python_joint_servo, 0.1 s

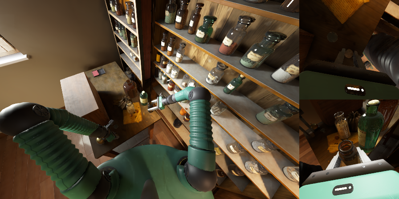R joints 16 66 10 87 63 52 35, 559 -59 51, 12 80 -59, 99 -15 0, 56. L joints 36 41 18 142 17 -4 -90, 338 237 25, 12 -15 -98, -78 -63 0, 31. Torso joints 654. Base. Camera 105 -7 847, 55 -6 -83, -11 -99 0
right.servo_j([0.279, 1.160, 0.174, 1.523, 1.101, 0.911, 0.612])
right.gripper.move(0.056)
left.servo_j([0.632, 0.707, 0.322, 2.471, 0.293, -0.073, -1.573])
left.gripper.move(0.031)
torso.move(0.654)
base.move(0.000, 0.000, 0.000)

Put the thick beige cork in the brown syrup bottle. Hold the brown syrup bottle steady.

right.servo_j([0.280, 1.160, 0.174, 1.524, 1.102, 0.911, 0.611])
right.gripper.move(0.051)
left.servo_j([0.570, 0.567, 0.318, 2.488, 0.330, 0.037, -1.526])
left.gripper.move(0.019)
